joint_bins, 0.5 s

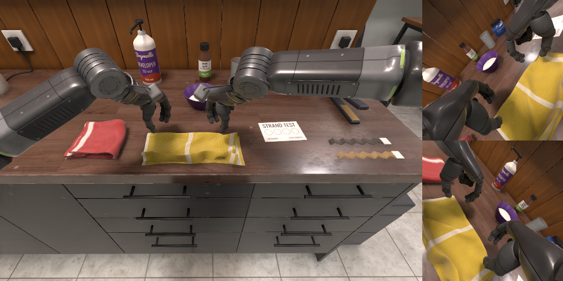R joints 116 24 -111 92 80 -50 50, 568 -21 971, 1 0 -100, 90 44 1, 35, tips 15 22 124, 24 72 126, 6 72 126, -10 40 66, -22 39 59. L joints 83 41 -65 98 64 -75 29, 572 151 969, 1 0 -100, -92 40 -1, 36, tips 15 -21 125, 24 -73 125, 6 -72 126, -10 -40 66, -21 -39 59. Torso joints 243. Base. Head 0 39. Camera 122 1 1335, 72 0 -70, 0 -100 0

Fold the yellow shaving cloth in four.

146 139 116 174 96 107 206 97 128 128 128 128 128 128 128 128 128 128 128 128 128 128 128 125 142 128 176 105 103 191 98 128 128 128 128 128 128 128 128 128 128 128 128 128 128 128 126 128 128 128 128 128
